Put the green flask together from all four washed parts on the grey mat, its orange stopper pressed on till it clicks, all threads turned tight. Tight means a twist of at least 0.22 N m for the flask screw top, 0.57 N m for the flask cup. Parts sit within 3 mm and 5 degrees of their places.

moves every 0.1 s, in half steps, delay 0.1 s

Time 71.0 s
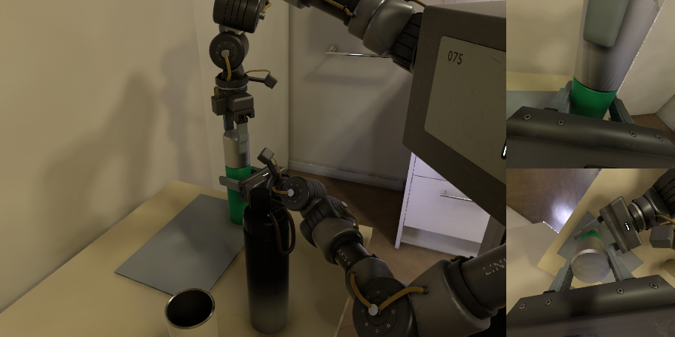C529 R485590446500600500539500408059e509502499 L480610451427513567568500574060e546610342

R500502500500512500512
hold
hold
hold
R500498500500496500500
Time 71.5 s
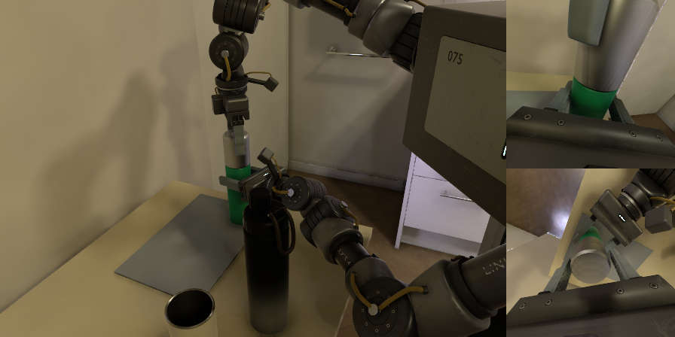C529 R485591446500600500523500403071e509503499 L480610451427513567568500574060e546610342

R500498500500476500500
R500498500500452500500
R500500500500422500500e503492497
R500500500500400500500
R501500499500388500500
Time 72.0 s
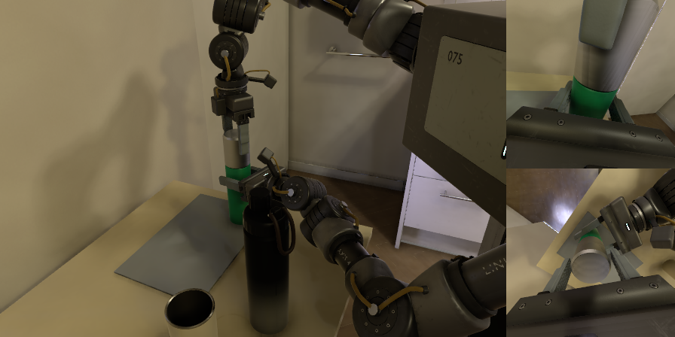C529 R485591447500600500554500416071e509502499 L480610451427514567568500574060e546610342

R501500499500386500500e501494499
R500500500500388500500
R500498500500388500500
R500500500500388500500e503490497
R500500500500386500500
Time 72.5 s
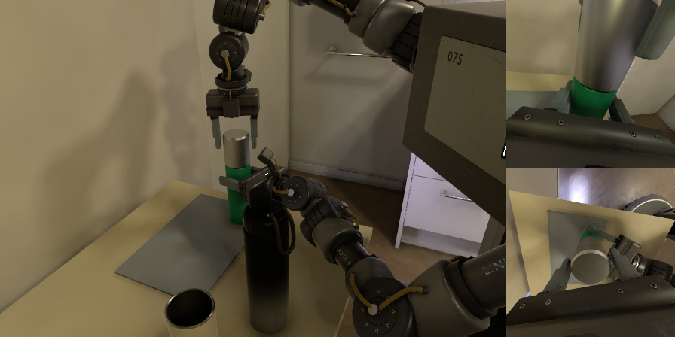C529 R485591446500600500600500503071e509501499 L480610451427513567568500574060e546610342

R500500500501388501500
R500500500500386500500e503492497
R500500500500388500500
R500498500500388500500
R501498499500386500500
